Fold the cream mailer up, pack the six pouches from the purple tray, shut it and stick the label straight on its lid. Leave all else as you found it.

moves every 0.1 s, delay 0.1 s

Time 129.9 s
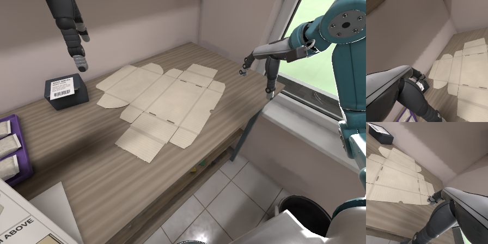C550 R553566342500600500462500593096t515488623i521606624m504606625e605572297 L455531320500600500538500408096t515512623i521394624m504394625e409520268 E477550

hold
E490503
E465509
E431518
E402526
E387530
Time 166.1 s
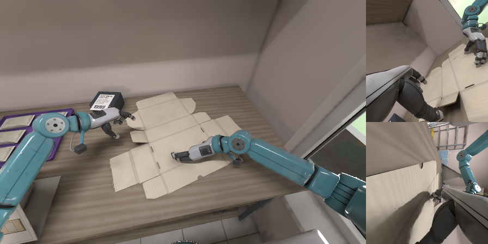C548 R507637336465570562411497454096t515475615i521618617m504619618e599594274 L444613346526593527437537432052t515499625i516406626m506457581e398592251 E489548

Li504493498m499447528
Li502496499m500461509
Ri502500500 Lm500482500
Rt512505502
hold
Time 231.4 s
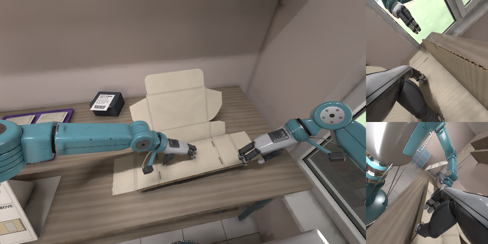C548 R557611308486599499401486494040t515519624i521575626m504575626e619584254 L497636324502600507404504473096t515515622i521394624m505396625e414559287 E489548

Lt500495502m499495501
Lt500495502
Lt500494502
Lm499494500
Rt500498500i500502500m500498499 Lm498494500
Rt500490501i499511501m500485491 Lt501494501
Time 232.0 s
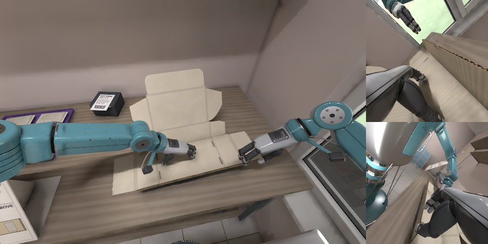C548 R557611308486599499401486494040t515519624i521575626m504575626e619584254 L497636324502600507404504473096t515514623i521394624m505395625e414559287 E489548

Rt500479501i496522501m501472473 Lm498494500
Rt500473499i495522499m502472462
Rt500478497i495519496m502486464 Lt501493502m498494500
Rm501498478 Lm498494500
Rm500499490 Lt501493501
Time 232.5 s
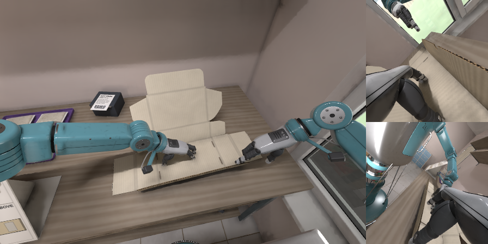C548 R557611308486599499401486494066t515491624i516600626m506544583e619584254 L497636324501600507404503473096t515513622i521394624m504393625e414559287 E489548

Rm500499494 Lt501494501
Ri500503499
Lt500495501m499497500
hold
Lm499498501
Lm499499501
hold
Lt500494501m500500501
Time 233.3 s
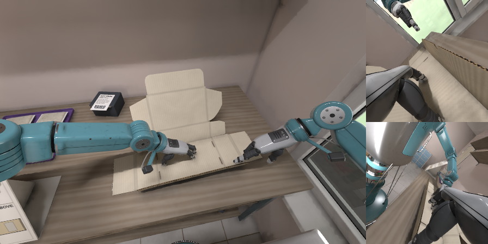C548 R557611308486599499401486494071t515488623i515605624m506544574e619584254 L496636324501600507404503473096t515513622i521394624m504391625e414559287 E489548

hold
Lm500501500
hold
R502502501t500508502i500498501 Lm500502500
R514512497t500511502i500492502 Lm500502501
R527524493i500488501 Lm500503501
R524536497499499500500t500506500i500489500 Lm500503502
R512541506t500504500i500497500 Lm500504502
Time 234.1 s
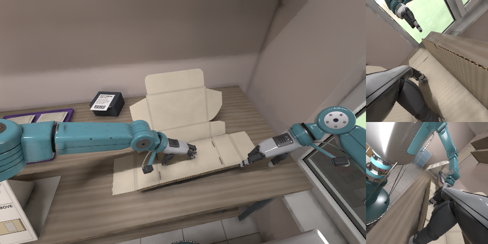C548 R562616307486599499401486494058t515497625i515596626m506544574e620584248 L497636324501600506404502473096t516514622i521394624m504391624e415558287 E489548

R501530520500500499500t500503500i500498500
R494512530500500498500t500503500i500496500 Lt499493502m500504502
R487501533500500497500t500512501i500485500m500500498 Lm500505502
R481497531501500497500t500502500i500499500m501500500
R473498524501500496500t500499500i500505500m500500501
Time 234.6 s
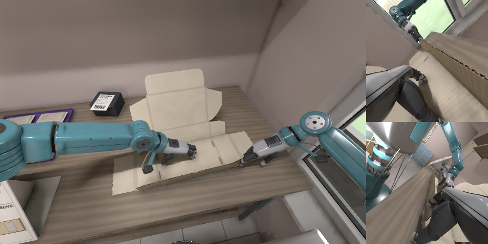C548 R563627317488599498401488493045t515504625i515586626m506544574e615588257 L497636324501600507404503473096t515515622i521394624m504392625e414559287 E489548

R467500516501500496500i500511499m500500501 Lt499493501m500505502
R466503506501501496500i499510499
R465507497500501497500i498516498e483513507
R469509489500500497500i498515498 Lm503501501
R478509483i499509498
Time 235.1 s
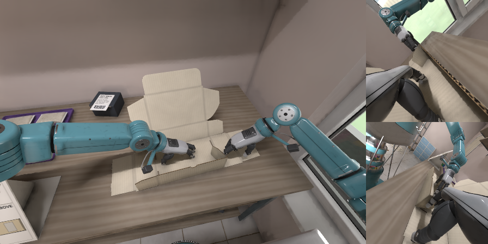C548 R547628323495600499400495493048t515503625i515590626m506544574e606592267 L496636324501600507404503472096t514513622i521394624m502395626e414559287 E489548

R487509480i500505499 Lm503501501
R492508481i501502500 Lm503501501
R496505489i501499500 Lm504501501
R499502497i501497501 Lt500494501
Ri501496501 Lm504501501
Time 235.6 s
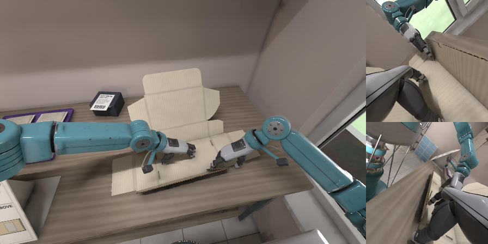C548 R540631314496600500400496493052t515503625i514597624m506544574e605595262 L496636324501600507404503472096t515513622i521394624m503395625e414558287 E489548

Ri501496501 Lm504500501
Ri501495501
R502501503i502495501 Lt500495501
R504498521500502503500
R508495542499504506500i501496500 Lm504500501
